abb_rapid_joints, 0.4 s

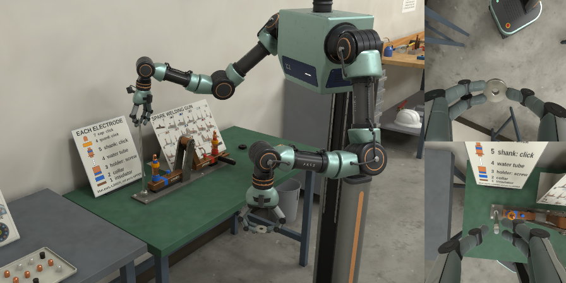R joints 37 18 74 7 -103 134, 613 -408 357, 12 -15 -98, -78 -62 0, 21, tips 0 -20 146, 12 18 147, -12 18 146. L joints -1 21 105 21 -103 -25, 412 333 236, 0 0 -100, -86 51 0, 28, tips 0 25 130, 12 -21 131, -12 -20 131. Torso joints 935. Base. Camera 906 1332 940, -31 -88 -36, -94 33 -1
T_ROB_R: MoveAbsJ [37.2,17.9,73.5,7.0,-103.2,133.7], vmax, fine, tool0;
T_ROB_R: g_MoveTo 20.9;
T_ROB_R: Set_thumb [0.0,-19.5,145.5];
T_ROB_R: Set_index [11.5,18.5,146.8];
T_ROB_R: Set_middle [-11.5,18.4,146.5];
T_ROB_L: MoveAbsJ [-0.8,20.8,105.4,21.2,-103.4,-25.4], vmax, fine, tool0;
T_ROB_L: g_MoveTo 28.2;
T_ROB_L: Set_thumb [0.0,24.6,129.7];
T_ROB_L: Set_index [11.5,-21.3,130.6];
T_ROB_L: Set_middle [-11.5,-20.1,130.6];
Set_torso [935.0];
Set_base [0.0,0.0,0.0];

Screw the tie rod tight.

T_ROB_R: MoveAbsJ [26.7,23.5,86.8,16.7,-93.0,106.0], vmax, fine, tool0;
T_ROB_R: g_MoveTo 21.2;
T_ROB_R: Set_thumb [0.0,-19.9,145.7];
T_ROB_R: Set_index [11.5,19.3,146.7];
T_ROB_R: Set_middle [-11.5,18.7,146.4];
T_ROB_L: g_MoveTo 13.4;
T_ROB_L: Set_thumb [0.0,9.4,122.5];
T_ROB_L: Set_index [11.5,-8.2,124.4];
T_ROB_L: Set_middle [-11.5,-7.1,124.5];
